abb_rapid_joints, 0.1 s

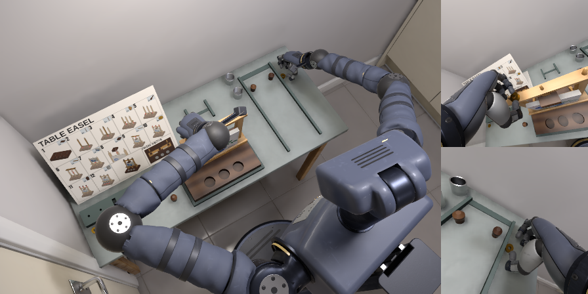R joints 40 55 -63 57 76 -23 14, 592 -478 32, 4 17 -98, 98 -21 0, 19, tips 16 23 106, 17 71 107, 6 44 74, -10 40 66, -21 39 59. L joints 105 31 -104 119 61 -75 94, 499 51 342, -2 -4 -100, -100 2 2, 8, tips 18 -31 106, 18 -63 108, 6 -44 64, -10 -41 58, -22 -41 52. Torso joints 765. Base. Camera 105 339 1405, 28 -27 -92, -67 -74 1
T_ROB_R: MoveAbsJ [39.6,54.5,-63.4,57.3,76.4,-23.3,14.2], vmax, fine, tool0;
T_ROB_R: g_MoveTo 18.9;
T_ROB_R: Set_thumb [16.5,23.4,106.1];
T_ROB_R: Set_index [16.8,70.7,107.2];
T_ROB_R: Set_middle [5.9,43.9,74.4];
T_ROB_R: Set_ring [-9.9,40.3,65.6];
T_ROB_R: Set_little [-20.7,38.9,59.5];
T_ROB_L: MoveAbsJ [105.3,31.1,-104.4,119.0,61.5,-75.0,93.7], vmax, fine, tool0;
T_ROB_L: g_MoveTo 7.7;
T_ROB_L: Set_thumb [17.6,-30.8,106.2];
T_ROB_L: Set_index [18.2,-62.6,107.9];
T_ROB_L: Set_middle [6.2,-44.4,64.1];
T_ROB_L: Set_ring [-9.6,-41.3,57.6];
T_ROB_L: Set_little [-21.7,-41.0,52.0];
Set_torso [765.0];
Set_base [0.0,0.0,0.0];

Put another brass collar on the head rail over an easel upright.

T_ROB_R: MoveAbsJ [39.6,54.6,-63.4,57.4,76.3,-23.4,14.4], vmax, fine, tool0;
T_ROB_R: g_MoveTo 19.1;
T_ROB_R: Set_thumb [16.5,23.3,106.1];
T_ROB_R: Set_index [16.3,70.8,107.2];
T_ROB_R: Set_middle [5.8,43.9,73.8];
T_ROB_R: Set_ring [-10.0,40.3,65.4];
T_ROB_R: Set_little [-20.3,38.9,59.7];
T_ROB_L: MoveAbsJ [104.7,24.2,-103.8,114.8,61.5,-73.4,90.2], vmax, fine, tool0;
T_ROB_L: g_MoveTo 0.0;
T_ROB_L: Set_thumb [17.4,-32.6,105.1];
T_ROB_L: Set_index [18.8,-58.6,106.3];
T_ROB_L: Set_middle [6.2,-44.5,64.1];
T_ROB_L: Set_ring [-9.7,-41.5,57.5];
T_ROB_L: Set_little [-21.0,-40.2,52.6];
